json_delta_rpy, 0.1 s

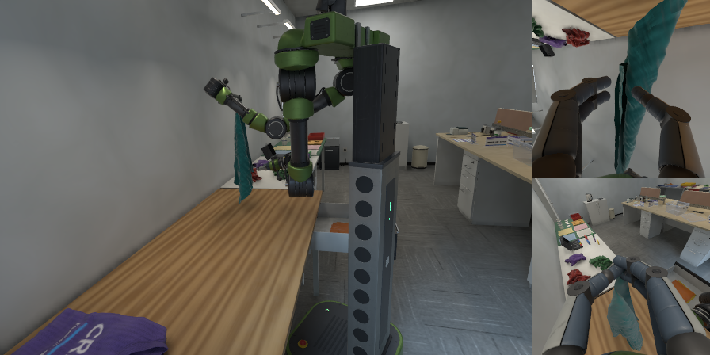R 645 -120 1387, -13 -94 -31, -99 13 0, 0, tips 0 -5 145, 12 -2 146, -12 4 147. L 517 -116 1029, 93 -25 -28, 26 97 0, 28, tips 0 23 145, 12 -22 147, -12 -23 147. Base. Camera -444 1118 1411, 58 -77 -27, -80 -59 -6

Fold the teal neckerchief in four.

{"right": {"position": {"x": 0.1, "y": -0.4, "z": -0.1}}, "left": {"position": {"x": 0.5, "y": -1.1, "z": -0.4}, "rotation": {"roll": -0.1, "pitch": -0.2, "yaw": 0.6}}}
